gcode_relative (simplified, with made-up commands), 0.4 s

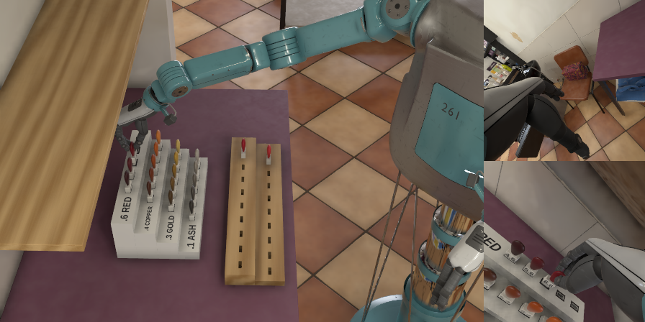R 518 -645 185, 5 -5 -100, 69 -72 7, 5, tips 15 37 124, 23 57 125, 5 57 125. L 373 170 270, 0 0 -100, -100 0 0, 96, tips 15 12 123, 21 -106 124, 4 -106 125. Base. Camera 1169 433 1247, -51 -54 -67, -72 69 0

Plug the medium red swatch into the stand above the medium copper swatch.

T1 G91 G1 X-0.9 Y1.2 Z-7.4 A-0.7 B-0.2 C0.5 S0.0
T1 M100 (thumb) -0.3 1.5 -0.3
T1 M100 (index) 0.1 -0.9 -0.9
